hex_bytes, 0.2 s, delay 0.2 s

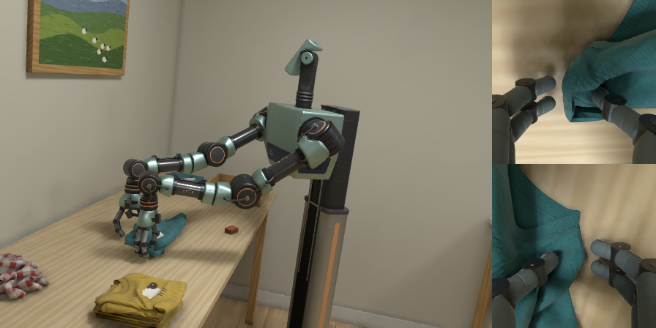R -352 620 1592, 2 99 -14, -100 1 -7, 33, tips 0 -25 145, 12 25 147, -12 25 147. L -255 619 1454, 6 100 3, 32 -4 95, 36, tips 0 27 146, 12 -26 146, -12 -27 146. Base. Camera 646, 2 19 98, 99 -12 0

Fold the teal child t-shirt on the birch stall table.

80080080080A7FC800BD0800800800800800800800800800800800800800800800B78800800800800800800800800800800800800
